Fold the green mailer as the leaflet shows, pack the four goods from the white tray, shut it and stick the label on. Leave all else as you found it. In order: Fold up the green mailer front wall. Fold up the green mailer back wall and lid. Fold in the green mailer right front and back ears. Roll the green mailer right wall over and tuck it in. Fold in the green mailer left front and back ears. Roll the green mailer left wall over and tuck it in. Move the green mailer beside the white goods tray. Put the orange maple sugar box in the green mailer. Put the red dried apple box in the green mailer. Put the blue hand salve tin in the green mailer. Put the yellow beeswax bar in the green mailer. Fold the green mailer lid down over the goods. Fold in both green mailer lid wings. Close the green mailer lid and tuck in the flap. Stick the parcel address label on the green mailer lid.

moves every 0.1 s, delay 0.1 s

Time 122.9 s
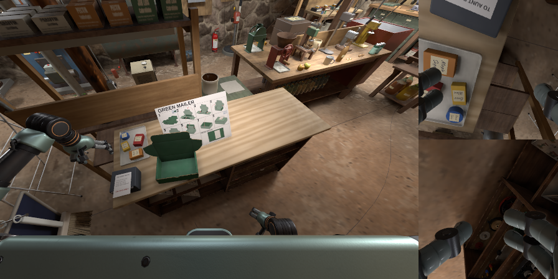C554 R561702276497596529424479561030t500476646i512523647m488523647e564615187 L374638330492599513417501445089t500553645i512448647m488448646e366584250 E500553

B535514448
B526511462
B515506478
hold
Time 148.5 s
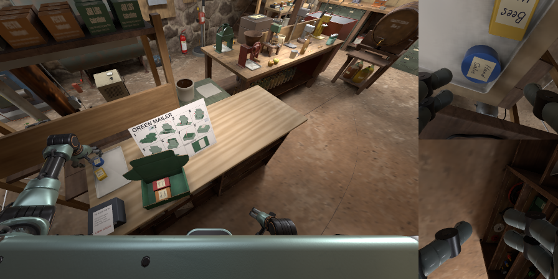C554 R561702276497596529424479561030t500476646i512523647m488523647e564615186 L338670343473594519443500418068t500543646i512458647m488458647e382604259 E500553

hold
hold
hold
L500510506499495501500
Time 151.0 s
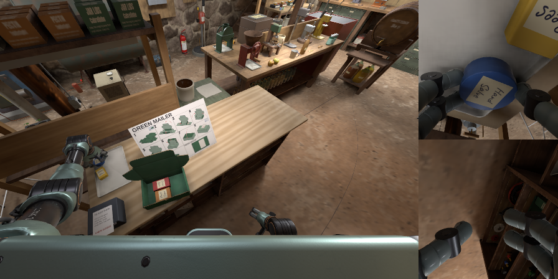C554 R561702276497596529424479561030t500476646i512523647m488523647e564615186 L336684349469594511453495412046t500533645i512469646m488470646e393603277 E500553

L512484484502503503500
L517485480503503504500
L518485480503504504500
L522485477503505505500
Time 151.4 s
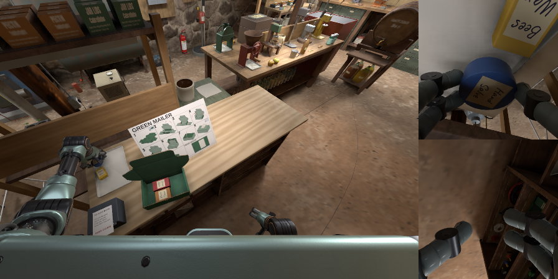C554 R561702276497596529424479561030t500476646i512523647m488523647e564615186 L340677344466593516450496413046t500532645i512469646m488470646e388608261 E500553

L526482472504506506500
L532480467505507507500
L535479463505508508500
L538480460505508508500
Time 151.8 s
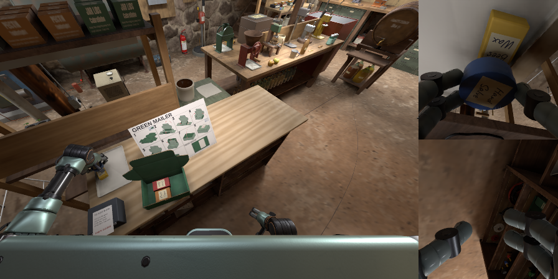C554 R561702276497596529424479561030t500476646i512523647m488523647e564615186 L348671335461589522445496417046t500532645i512469646m488470646e381606240 E500553

L538481461504508508500
L539482461504509508500
L539484462503510507500
L541486462502510506500
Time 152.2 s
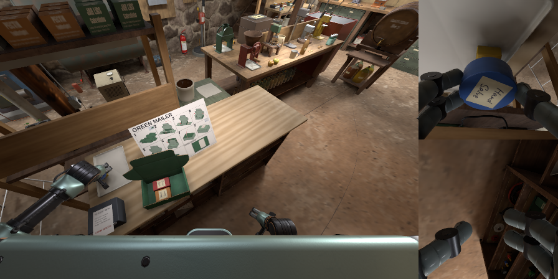C554 R561702276497596529424479561030t500476646i512523647m488523647e564615186 L365662317453581535434494425046t500532645i512469646m488470646e370592224 E500553

L542487464501511505500
L543490468500511504500
L548494472498513501500
L546499481496511499500
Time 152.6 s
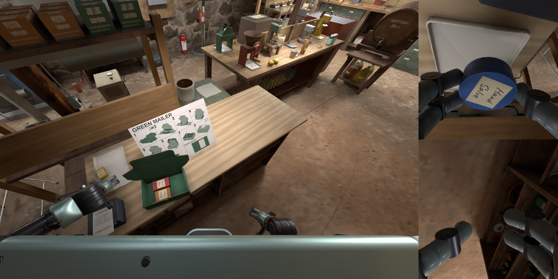C554 R561702276497596529424479561030t500476646i512523647m488523647e564615186 L381658303453577543425491435046t500532645i512469646m488470646e367582217 E500553

L540503492495509499500
L535506501496507498500
L535507505495507497500
L539508508494508496500
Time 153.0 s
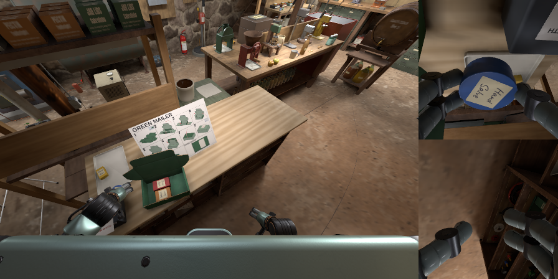C554 R561702276497596529424479561030t500476646i512523647m488523647e564615187 L398658297460580545416489446046t500532645i512469646m488470646e388602200 E500553

L542508511493509495500
L546509515492510494500
L549509519490511493500
L551508523489511492500
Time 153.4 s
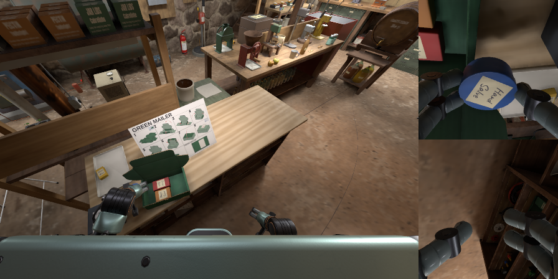C554 R561702276497596529424479561030t500476646i512523647m488523647e564615186 L417662301472587541409490459046t500532645i512469646m488470646e422621199 E500553

L551508525489512491500
L535505519492509493500
L515502508
L502500500
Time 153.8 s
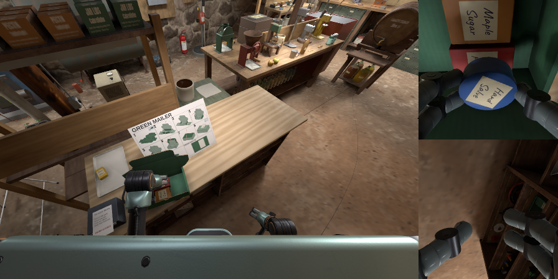C554 R560702276497596529424479561030t500476646i512523647m488523647e563615186 L436666310487594531403495475046t500532645i512469646m488470646e448628214 E500553

hold
hold
hold
hold
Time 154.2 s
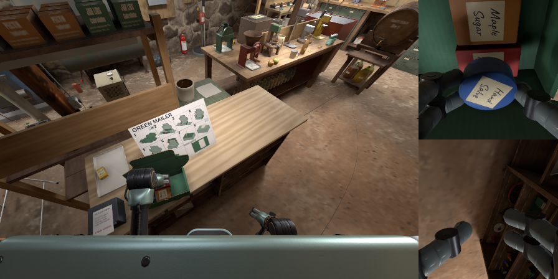C554 R561702276497596529424479561030t500476646i512523647m488523647e564615186 L437666310488594531403496475046t500532645i512469646m488470646e450629215 E500553

L499500501
L498500501
L498499500
hold
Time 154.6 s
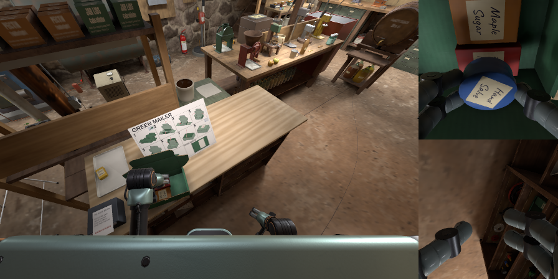C554 R560702276497596529424479561030t500476646i512523647m488523647e564615186 L437666310488594531403496475046t500532645i512469646m488470646e449629215 E500553

hold
L498508506
L496517511
L496520509
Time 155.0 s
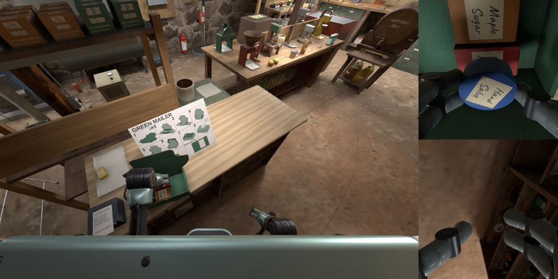C554 R560702276497596529424479561030t500476646i512523647m488523647e564615186 L437666310488594531403496475046t500532645i512469646m488470646e447629216 E500553

L497519504
L499515500
L500511499
L501505499
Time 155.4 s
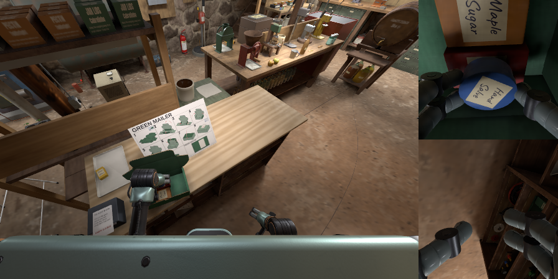C554 R561702276497596529424479561030t500476646i512523647m488523647e564615186 L435675313488594530403496475046t500532645i512469646m488470646e444630217 E500553

hold
L500500499
hold
Lt500488498i500509498m500509498
Lt500496500i500503500m500503500
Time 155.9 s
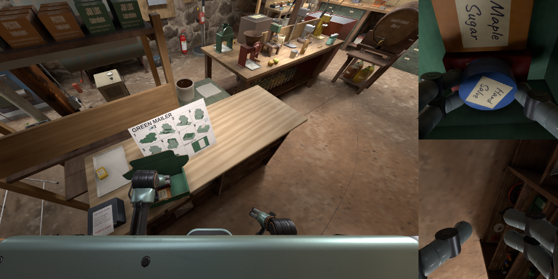C554 R560702276497596529424479561030t500476646i512523647m488523647e564615186 L435677313488594531403496475046t500533645i512469646m488470646e444630217 E500553

Lt500501500i500499500m500499500
Lt500502500i500498500m500498500
Lt500503500i500497500m500497500
Lt500504500i500496500m500496500
Li500496500
Lt500501500i500495500
hold
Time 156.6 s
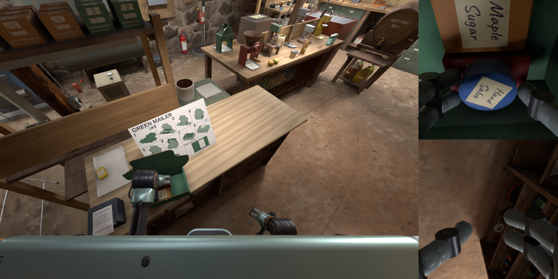C554 R560702276497596529424479561030t500476646i512523647m488523647e564615186 L435677313488594531403496475054t500537645i512466646m488466647e444630217 E500553

Li500496500
L500498499
L502488495
L503478491i500499501m500498500
L503482492i500501500
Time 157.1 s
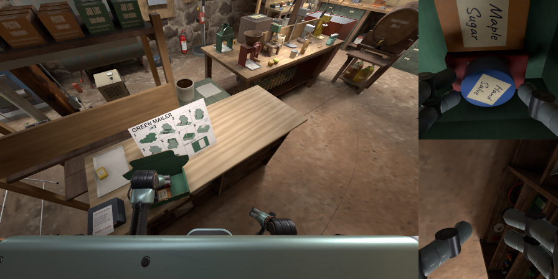C554 R561702276497596529424479561030t500476646i512523647m488523647e564615186 L436673312488594531403496475057t500537645i512462646m488465647e445629216 E500553

hold
Lt500501500
Li500501500
L497497499500499500500t500505500i500496500m500495500
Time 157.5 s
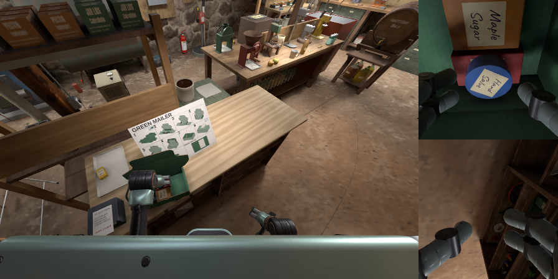C554 R560702276497596529424479561030t500476646i512523647m488523647e564615186 L436670311488594531403496475058t500538645i512463646m488463647e447629215 E500553

L485485493498493499500t500513500i500488500m500487500
L472472486495486498500i500488500
L466466483494483498500m500491500
L465467483494482498500i500496500
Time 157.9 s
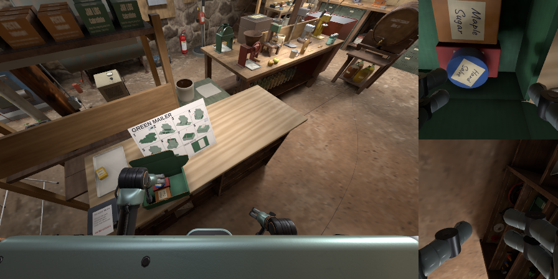C554 R560702276497596529424479561030t500476646i512523647m488523647e563615186 L430665308486595527406496466077t500548645i512454646m488454647e436629216 E500553

L468471485494483498500
L471473488494484499500
L474475490495485499500
L476476491496486500500
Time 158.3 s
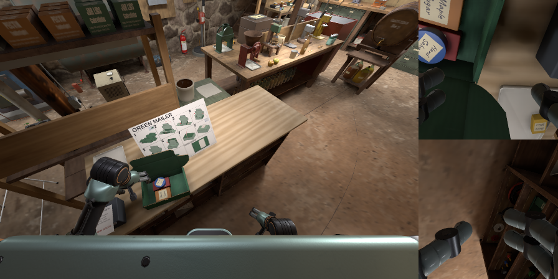C554 R561702276497596529424479561030t500476646i512523647m488523647e564615186 L417651301483598514418494443083t500551645i512450646m488450647e404623222 E500553

L477477491496486500500
L477479494497484500500
L475480498497482501500
L474484503498481502500
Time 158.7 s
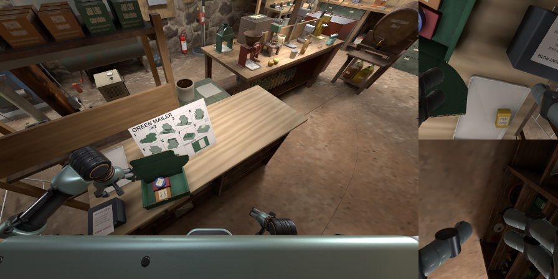C554 R561702276497596529424479561030t500476646i512523647m488523647e564615186 L406642298480598506432491427084t500551645i512450646m488450647e375600230 E500553

L474489509500480503500
L475496513501480502500
L474502515502480501500
L474507516502481501500
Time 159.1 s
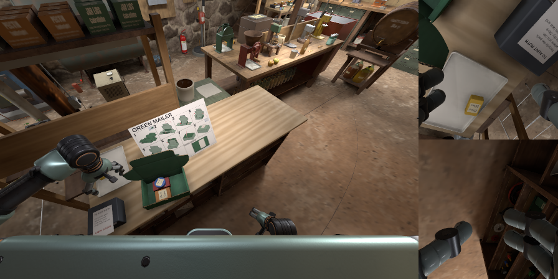C554 R561702276497596529424479561030t500476646i512523647m488523647e564615186 L395639302477597499456489411084t500551645i512450646m488450647e365582236 E500553

L474511518503481501500
L475515518504481500500
L474517518504481500500
L475517517503481500500
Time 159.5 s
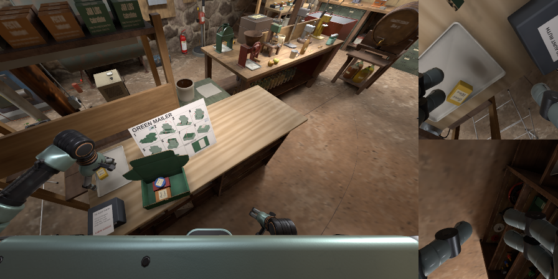C554 R561702276497596529424479561030t500476646i512523647m488523647e564615186 L384644309477597497483493402084t500551645i512450646m488450647e367588237 E500553

L475517516503481500500
L475518516503481500500
L475518516504481500500
L476517516503481499500
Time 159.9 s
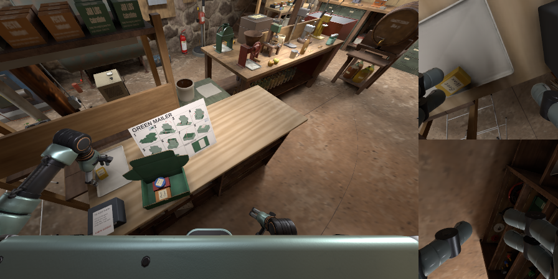C554 R561702276497596529424479561030t500476646i512523647m488523647e564615186 L374651316479598494507496400084t500551645i512450646m488450647e373597241 E500553

L475516515503481499500
L476516514503481499500
L475516514503480499500
L476514514502481499500
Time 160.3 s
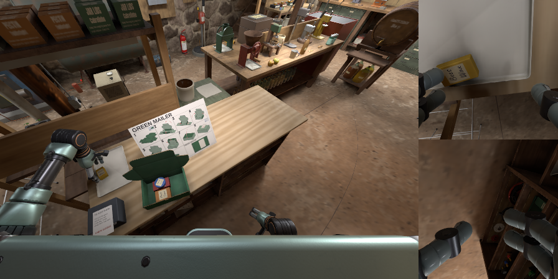C554 R561702276497596529424479561030t500476646i512523647m488523647e564615186 L363660323484598493538499407084t500551645i512450646m488450647e378602247 E500553

L476514513502481500500
L476514513502481500500
L476514513502481499500
L481510510502485499500
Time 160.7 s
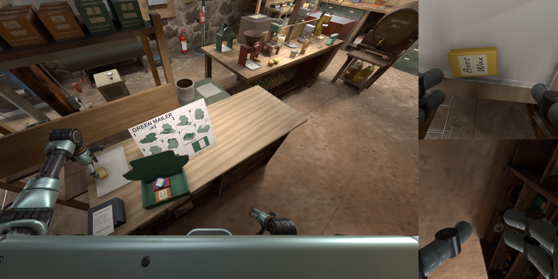C554 R561702276497596529424479561030t500476646i512523647m488523647e564615186 L352666329488599491562500422084t500551645i512450646m488450647e382604257 E500553

L491504504501492500500
hold
hold
hold
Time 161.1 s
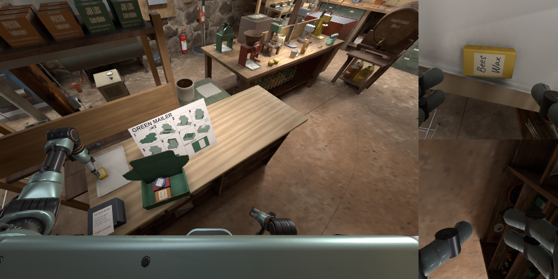C554 R561702276497596529424479561030t500476646i512523647m488523647e565615186 L348669331490599490570500429084t500551645i512450646m488450647e384603263 E500553

hold
hold
L502498499
hold
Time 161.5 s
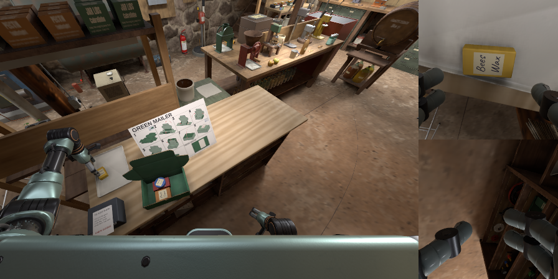C554 R561702276497596529424479561030t500476646i512523647m488523647e564615186 L348669331490599490570500429084t500551645i512450646m488450647e384603263 E500553

L501498498
hold
hold
L502512499500501500500
L503525498500502500500
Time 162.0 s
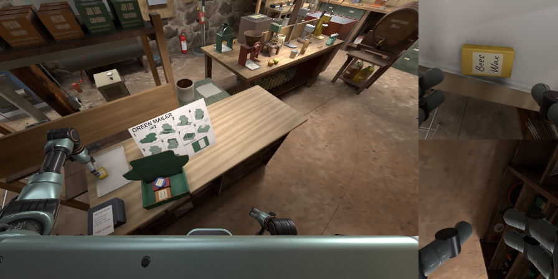C554 R561702276497596529424479561030t500476646i512523647m488523647e564615186 L349668331490599490570500429084t500551645i512450646m488450647e384603263 E500553

L503531497
L501527498
L500521498
L500515497
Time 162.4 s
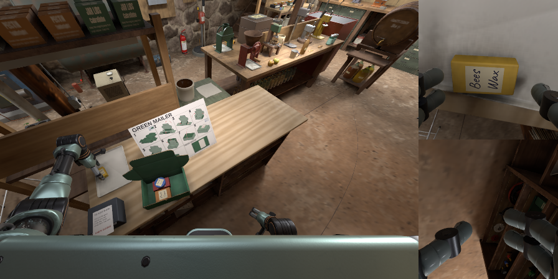C554 R561702276497596529424479561030t500476646i512523647m488523647e564615186 L349678330490599490569500427084t500551645i512450646m488450647e388606265 E500553

L500508498
hold
hold
hold
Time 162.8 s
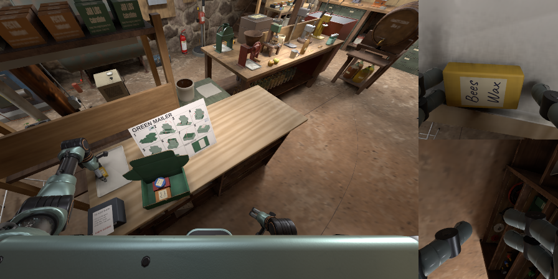C554 R561702276497596529424479561030t500476646i512523647m488523647e564615186 L349684330490599490569500427084t500551645i512450646m488450647e389607266 E500553

Lt500490500i500509500m500508500
Lt500486500i500512500m500512500
L501498499500501500500t500488500i500512500m500512500
Lt500502500i500501500m500500499
Lt500497500i500503500m500503500
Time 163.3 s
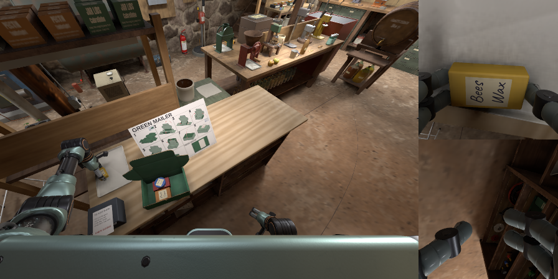C554 R561702276497596529424479561030t500476646i512523647m488523647e564615186 L349684330490599491568500427067t500542646i512458647m488458647e389607266 E500553

Lt500490499i500507500m500507500
Lt500486498i500509499m500510499
Lt500483497i500514498m500514498
L500495499
L500488499
L505482495500504501500
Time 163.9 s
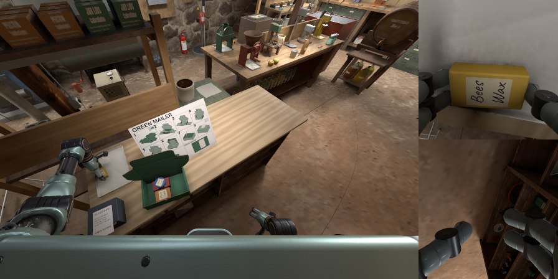C554 R561702276497596529424479561030t500476646i512523647m488523647e564615186 L349684330490599490568500427065t500541645i512459646m488459647e389607266 E500553

L513479487500511502500
L519478480499517502500
L521478478498520502500
L522479479498520502500
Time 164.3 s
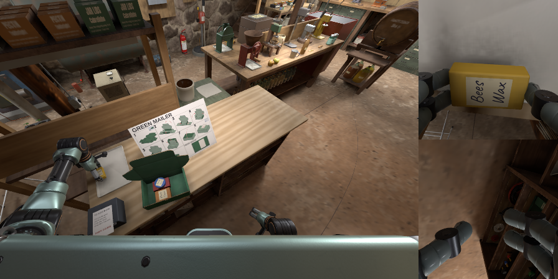C554 R561702276497596529424479561030t500476646i512523647m488523647e564615186 L353676325486599492558501418065t500541645i512460646m488459646e384607255 E500553

L522481479497520502500
L522482478497520502500
L522483478497519502500
L523483476496519502500
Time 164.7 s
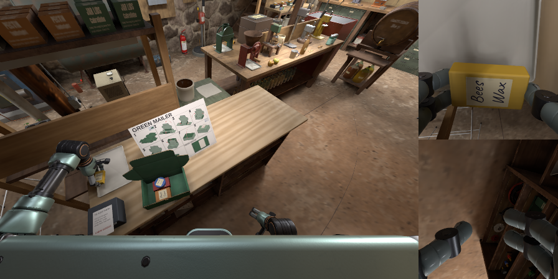C554 R561702276497596529424479561030t500476646i512523647m488523647e564615186 L361669317480598493532500405065t500541645i512460646m488459646e378603242 E500553

L523484476496519503500
L524485475495520503500
L525486475495520502500
L526488474495519502500
